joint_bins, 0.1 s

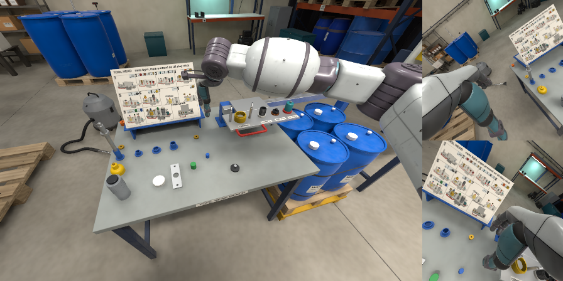R joints 114 45 -84 105 56 -78 65, 801 -140 278, -1 0 -100, 100 -4 -1, 71, tips 21 12 153, 34 103 155, 9 104 155. L joints 60 79 -3 109 76 -86 20, 635 544 434, 1 0 -100, -100 -1 -1, 119, tips 21 14 152, 30 -130 154, 6 -130 154. Torso joints 430. Base. Head -14 44. Camera 219 -20 647, 70 -18 -69, -24 -97 0

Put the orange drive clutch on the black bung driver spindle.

129 120 128 128 128 122 136 153 128 128 128 128 128 128 128 128 128 128 128 128 128 128 128 128 255 128 128 128 128 128 128 128 128 128 128 128 128 128 128 128
